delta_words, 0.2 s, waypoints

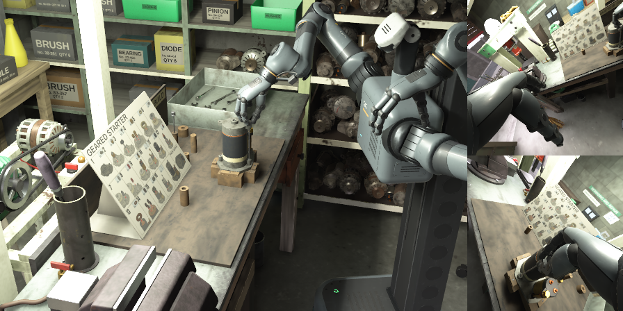R 47 823 1670, -4 100 -1, -94 -4 -33, 5, tips 16 36 123, 24 58 125, 6 58 125, -13 41 59. L 370 598 1197, 0 100 -1, 100 0 8, 96, tips 17 13 122, 29 -106 123, 6 -107 125, -18 -107 121. Base. Camera 1848, 0 49 87, 100 1 0

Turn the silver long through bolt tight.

R left 2 near 2 cw 26 close 5t502510497i499493498m500495498r500501498 L right 0 B500500500
